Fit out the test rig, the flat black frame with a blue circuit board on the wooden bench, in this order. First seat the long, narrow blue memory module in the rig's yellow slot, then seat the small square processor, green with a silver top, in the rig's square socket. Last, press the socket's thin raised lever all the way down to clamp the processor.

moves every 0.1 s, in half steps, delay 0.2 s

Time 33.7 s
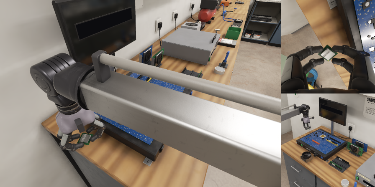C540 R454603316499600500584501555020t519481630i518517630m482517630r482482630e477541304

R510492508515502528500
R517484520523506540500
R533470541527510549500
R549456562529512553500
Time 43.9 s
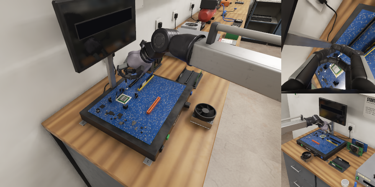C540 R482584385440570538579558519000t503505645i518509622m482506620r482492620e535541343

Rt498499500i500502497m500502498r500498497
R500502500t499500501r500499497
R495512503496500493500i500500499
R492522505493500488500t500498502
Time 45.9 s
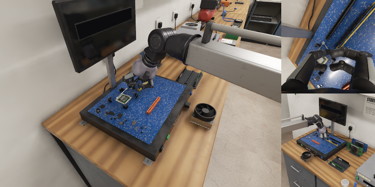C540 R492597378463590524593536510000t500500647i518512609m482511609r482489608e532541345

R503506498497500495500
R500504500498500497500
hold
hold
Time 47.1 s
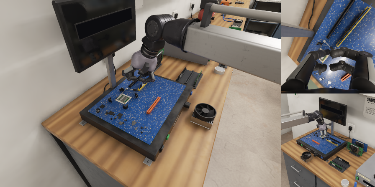C540 R493586377466592521594532509000t500500647i518512609m482511609r482489608e531530346

Re497480502
hold
R500502500
hold
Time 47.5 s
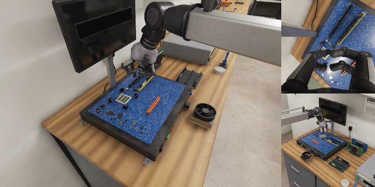C540 R493582377467592521594531509000t500500647i518512609m482511609r482489608e530525346

hold
R514494491503500505500
R530488481506500510500
R549480469511500517500
R557474464514500522500
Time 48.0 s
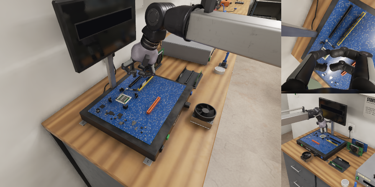C540 R495581376465591522594534510000t500500647i518512609m482511609r482489608e535525343

R562472460515500524500
R559470463514500522500
R544476472511500517500
R529484482507500512500
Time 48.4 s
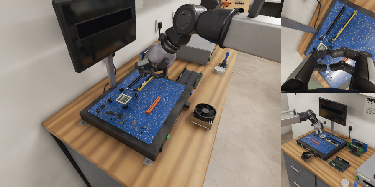C540 R507575368452582531587546514000t500500647i518512609m482511609r482489608e555525329

R512492493
hold
R500500500
hold
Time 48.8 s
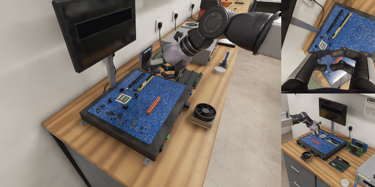C540 R512572365446577535584552516000t500500647i518512609m482511609r482489608e561525325

Rt500499500
Rt503489504i500503511m500503511r500497511
Rt508466508i500520531m500520531r500480531
Rt512445504i500546537m500546537r500454537
Rt513445498i500555525m500556525r500444526
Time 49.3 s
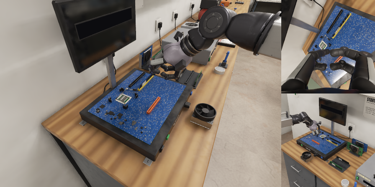C540 R512572365446577535584552516012t503488651i518516622m482516622r482484622e562525325

Rt508461494i500539509m500540509r500460509
Rt506478494i500522499m500522499r500478499
Rt504490496
hold
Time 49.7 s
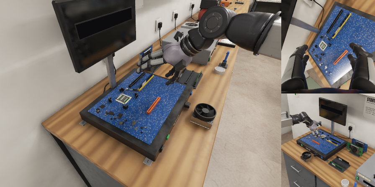C540 R512572365446577535584552516123t516430649i518570648m482570648r482430648e562525325

hold
hold
hold
hold
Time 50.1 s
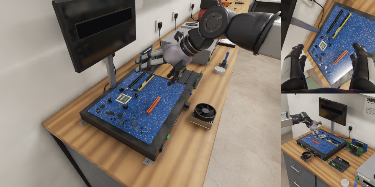C540 R512572365446577535584552516126t519426647i518574647m482573647r482426647e562525325

hold
hold
hold
hold
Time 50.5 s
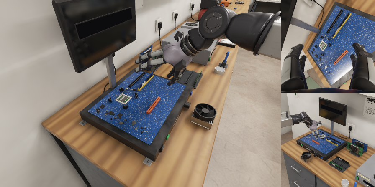C540 R512572365446577535584552516126t519426647i518574647m482573647r482426647e562525325

hold
hold
hold
hold
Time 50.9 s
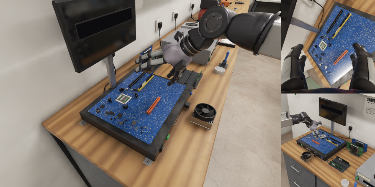C540 R512572365446577535584552516126t519426647i518574647m482573647r482426647e562525325

done
